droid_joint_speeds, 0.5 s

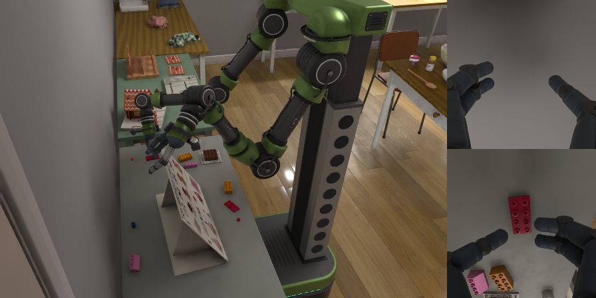R joints 14 29 57 38 -98 74, 615 -281 786, 0 0 -100, 7 -100 0, 30, tips 0 -24 129, 12 23 130, -12 23 131. L joints 0 19 129 -40 -97 -102, 617 291 1159, 71 0 -71, 6 100 6, 70, tips 0 44 145, 12 -43 146, -12 -43 146. Torso joints 639. Base. Camera 616 1192 1843, -19 -79 -59, -97 23 0

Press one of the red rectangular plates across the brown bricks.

[0.00, 0.06, -0.31, -0.01, 0.20, -0.15, 0.76, 0.000, 0.000, 0.000, 0.000, 0.000, 0.000, 0.000, 0.000, 0.000, 0.00, 0.00, 0.00, 0.00, 0.00, 0.00, 0.44, 0.000, 0.000, 0.000, 0.000, 0.000, 0.000, 0.000, 0.000, 0.000, 0.000, 0.000, 0.000, 0.000]
